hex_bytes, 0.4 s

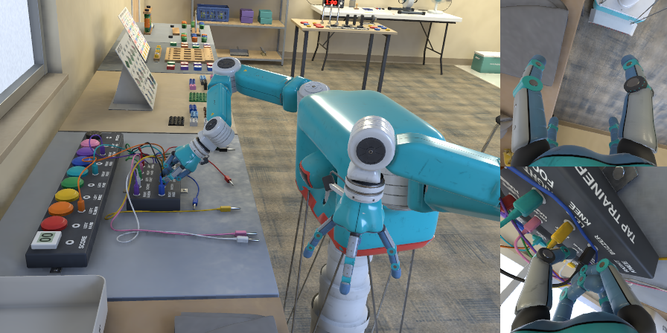R -213 654 1339, -73 67 -8, 12 1 -99, 24, tips 0 -23 122, -12 0 96, 0 14 122, 18 0 75. L 199 481 705, 0 100 0, 31 0 95, 126, tips 0 73 123, 73 0 123, 0 -73 123, -73 0 123. Base. Camera 1506, 3 41 91, 100 -6 0

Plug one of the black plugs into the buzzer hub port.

837805814800800800CC4800800800800800800800800800800800800800800800800800800000800800800800800800800800800800800800800800800
